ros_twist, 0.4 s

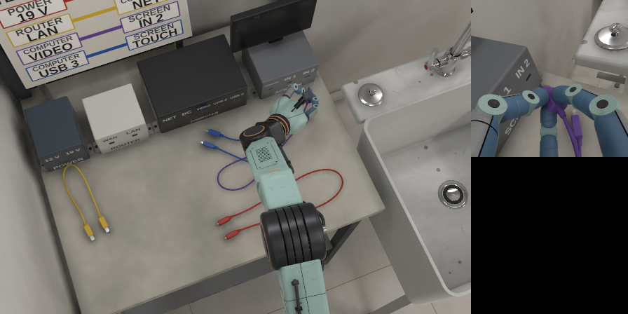R 598 -359 93, 39 -79 -47, -79 -3 -61, 7, tips 0 -10 145, 11 5 147, -12 6 147. Base. Camera 83 145 1454, 31 -18 -93, -48 -88 1

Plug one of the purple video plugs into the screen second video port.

twist: {linear: {x: -0.004, y: -0.033, z: -0.004}, angular: {x: -0.78, y: 0.45, z: 0.71}}
gripper: {position: 0.000}
thumb: {thumb_x: 0.000, thumb_y: -0.003, thumb_z: 0.002}
index: {index_x: -0.003, index_y: 0.001, index_z: 0.000}
middle: {middle_x: 0.002, middle_y: 0.003, middle_z: 0.000}
cmd_vel: {linear: {x: 0.000, y: 0.000}, angular: {z: 0.000}}
